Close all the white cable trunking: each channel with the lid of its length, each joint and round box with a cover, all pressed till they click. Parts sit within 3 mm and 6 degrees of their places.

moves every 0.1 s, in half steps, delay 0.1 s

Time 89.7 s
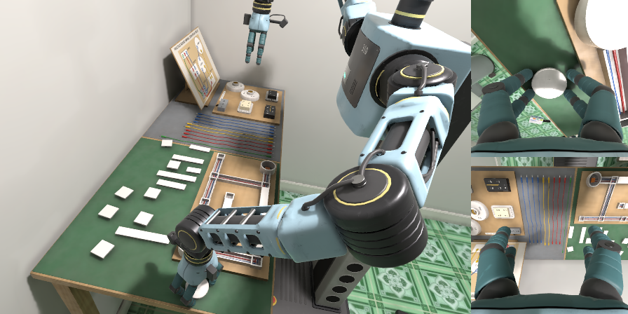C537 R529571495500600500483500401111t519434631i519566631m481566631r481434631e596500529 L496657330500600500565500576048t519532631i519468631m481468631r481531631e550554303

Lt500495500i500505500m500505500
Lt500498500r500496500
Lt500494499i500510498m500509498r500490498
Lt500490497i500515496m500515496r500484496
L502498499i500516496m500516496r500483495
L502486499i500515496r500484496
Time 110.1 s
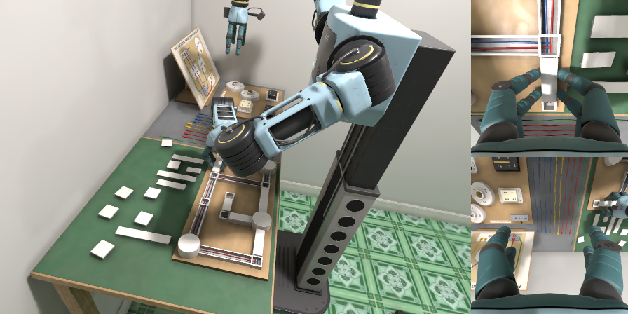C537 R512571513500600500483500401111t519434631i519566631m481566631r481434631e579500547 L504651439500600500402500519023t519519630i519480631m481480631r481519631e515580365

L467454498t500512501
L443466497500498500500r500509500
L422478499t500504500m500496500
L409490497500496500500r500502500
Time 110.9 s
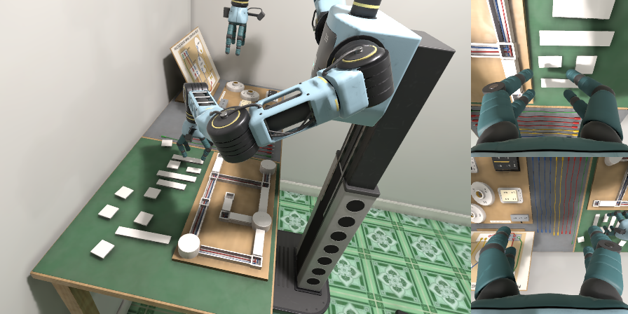C537 R512571513500600500483500401111t519434631i519566631m481566631r481434631e579500547 L482642439501600500401501517048t519532631i519468631m481468631r481532631e511574369

L425510496499496503500
L446518498
L465524499
L483518498
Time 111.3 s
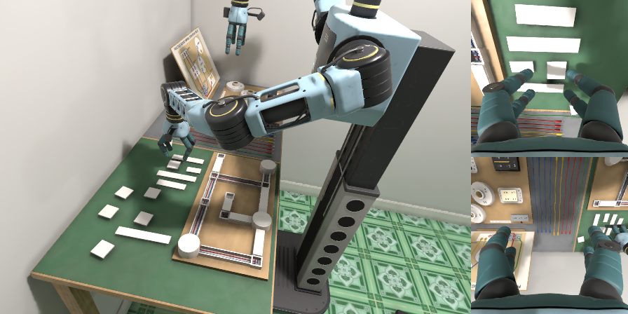C537 R512571513500600500483500401111t519434631i519566631m481566631r481434631e579500547 L467644439501600500401501515048t519532631i519468631m481468631r481532631e509572377

hold
hold
hold
L502518499
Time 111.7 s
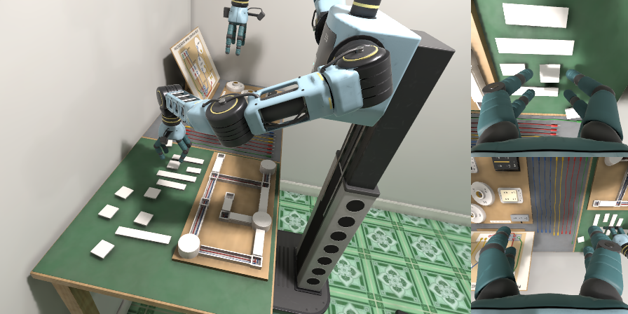C537 R512571513500600500483500401111t519434631i519566631m481566631r481434631e579500547 L465646439500600500401500515048t519532631i519468631m481468631r481532631e510572379

L502536499
L502546499
L502542499
L502532499
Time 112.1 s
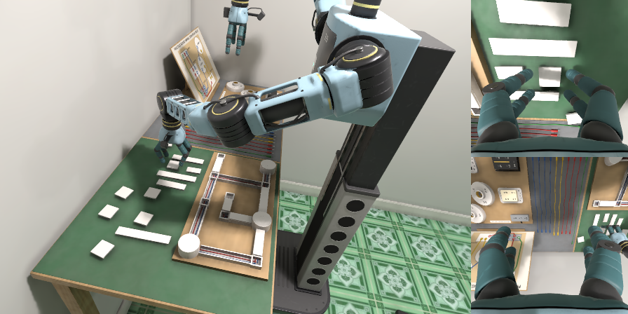C537 R512571513500600500483500401111t519434631i519566631m481566631r481434631e579500547 L465651439500600500401500515048t519532631i519468631m481468631r481532631e511574381

L504524498
hold
hold
L501500497
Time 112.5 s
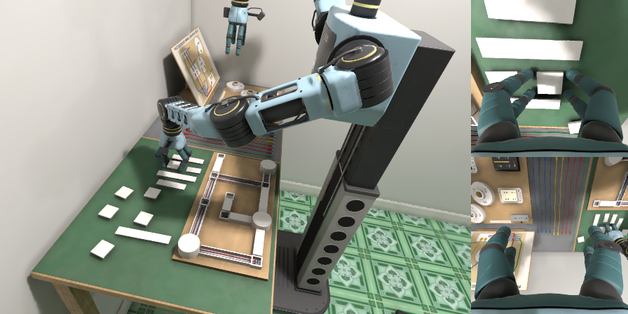C537 R512571513500600500483500401111t519434631i519566631m481566631r481434631e579500547 L465656439500600500401500515048t519532631i519468631m481468631r481532631e512576384

Lt500495500i500505500m500505500r500495500
hold
Lt500495500i500505500m500505500
Lt500496500i500505500m500505500r500495500
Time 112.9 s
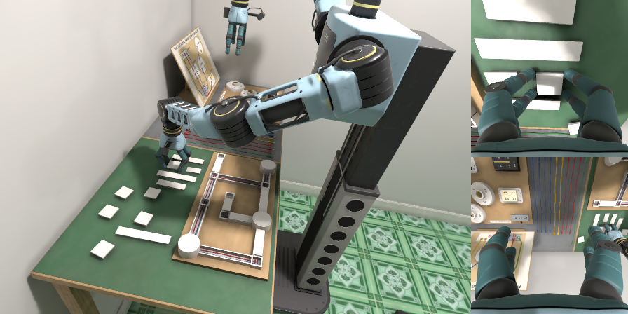C537 R512571513500600500483500401111t519434631i519566631m481566631r481434631e579500547 L465656439500600500401500515041t519528631i519471631m481471631r481529631e512576384

Li500505499m500505499r500495499
Lt500494499i500510498m500510498r500490498
Lt500491497i500515496m500515496r500485496
hold
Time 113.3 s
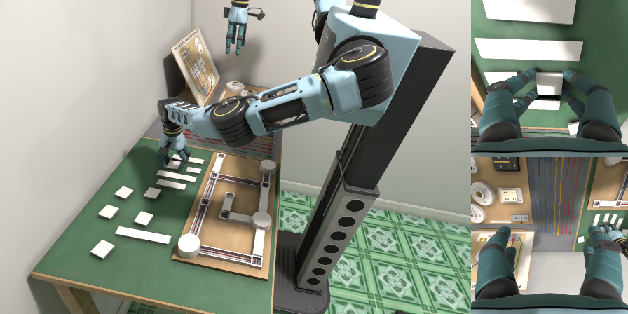C537 R512571513500600500483500401111t519434631i519566631m481566631r481434631e579500547 L465656439500600500401500515036t519526631i519474631m481474631r481526631e512576384

L502496499
L502486499t500492498
L503470496
L507450492
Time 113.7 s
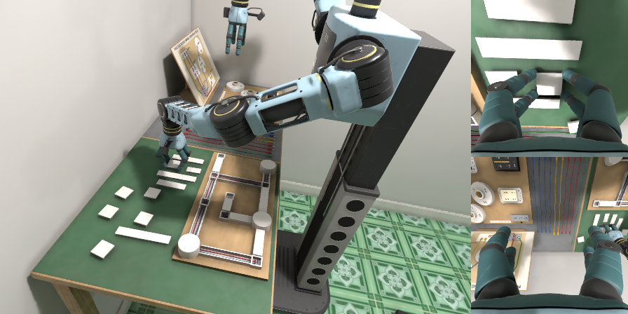C537 R512571513500600500483500401111t519434631i519566631m481566631r481434631e579500547 L465655439500600500401500515035t519525630i519474631m481474631r481526631e512575384

L514436488
L529436477
L547446465502502499500
L568468449
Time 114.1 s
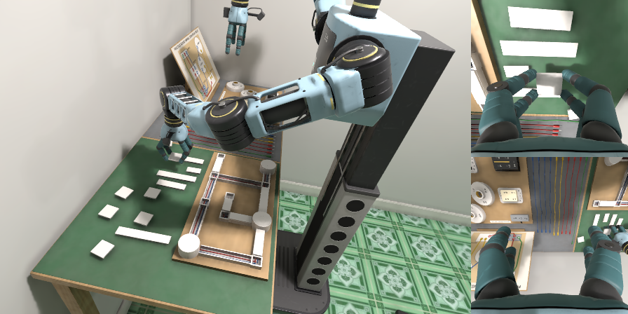C537 R512571513500600500483500401111t519434631i519566631m481566631r481434631e579500547 L468645437499600500401499515035t519525630i519474631m481474631r481526631e510573376

L585486435
L596496426
L604500423498502496500
L607502421
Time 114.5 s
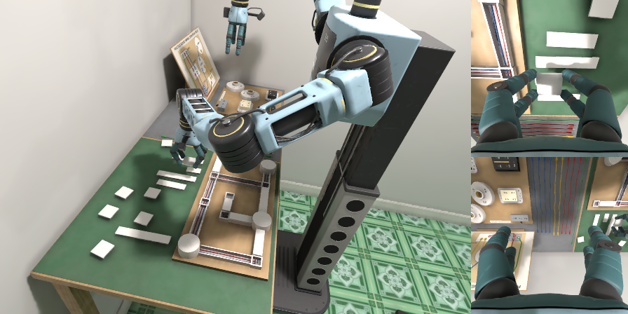C537 R512571513500600500483500401111t519434631i519566631m481566631r481434631e579500547 L482642426499600501401499516035t519525630i519474631m481474631r481525631e512573359

L609502420
L609500420499502498500
L607502421
L596504429
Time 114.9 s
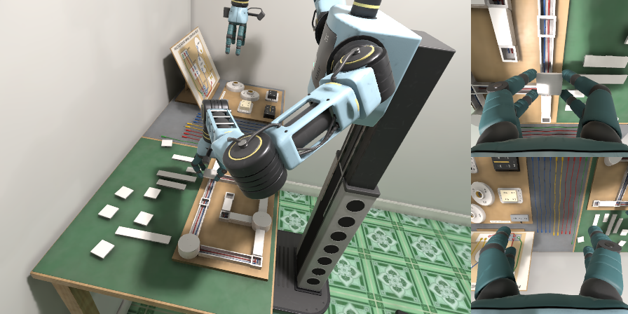C537 R512571513500600500483500401111t519434631i519566631m481566631r481434631e579500547 L500642413498600500401498517035t519525630i519474631m481474631r481525631e520572342

L580510442
L559516458
L539520472
L521516484499502498500
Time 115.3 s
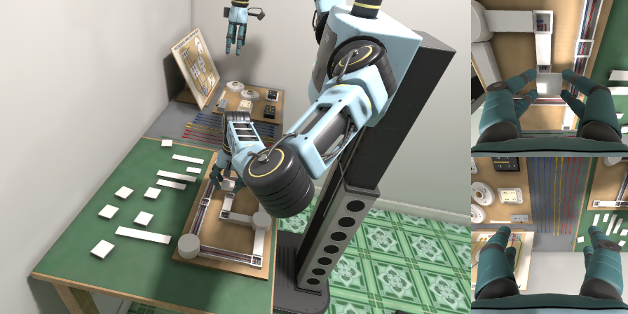C537 R512571513500600500483500401111t519434631i519566631m481566631r481434631e579500547 L514644403499600500401499517035t519525630i519474631m481474631r481525631e528570331

hold
hold
hold
L503504501
L503510501
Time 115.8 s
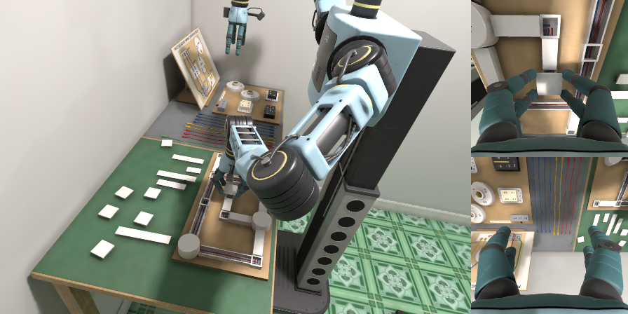C537 R512571513500600500483500401111t519434631i519566631m481566631r481434631e579500547 L515646402500600500402500518035t519525630i519474631m481474631r481525631e530570330

L503516501
L502520499
L500520500
L502518499
